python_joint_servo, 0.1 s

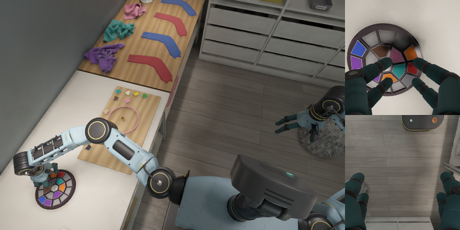R joints 105 52 -72 106 -71 115 150, 413 -212 1090, 0 0 -100, 0 100 0, 112, tips 19 -66 131, 19 66 131, -19 66 131, -19 -66 131. L joints 106 62 94 70 -100 -70 60, -4 760 857, -2 11 -99, 98 20 0, 30, tips 19 23 131, 19 -23 131, -19 -24 131, -19 24 131. Torso joints 630. Base. Camera -54 178 1791, 49 12 -86, 28 -96 2
right.servo_j([1.828, 0.906, -1.260, 1.857, -1.248, 2.008, 2.619])
right.gripper.move(0.112)
right.move_thumb(0.019, -0.066, 0.131)
right.move_index(0.019, 0.066, 0.131)
right.move_middle(-0.019, 0.066, 0.131)
right.move_ring(-0.019, -0.066, 0.131)
left.servo_j([1.855, 1.083, 1.633, 1.229, -1.744, -1.228, 1.043])
left.gripper.move(0.030)
left.move_thumb(0.019, 0.023, 0.131)
left.move_index(0.019, -0.023, 0.131)
left.move_middle(-0.019, -0.024, 0.131)
left.move_ring(-0.019, 0.024, 0.131)
torso.move(0.630)
base.move(0.000, 0.000, 0.000)

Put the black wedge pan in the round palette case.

right.servo_j([1.829, 0.906, -1.259, 1.858, -1.246, 2.007, 2.620])
left.servo_j([1.792, 0.874, 1.693, 1.367, -1.770, -1.213, 1.541])
left.gripper.move(0.031)
left.move_index(0.019, -0.023, 0.130)
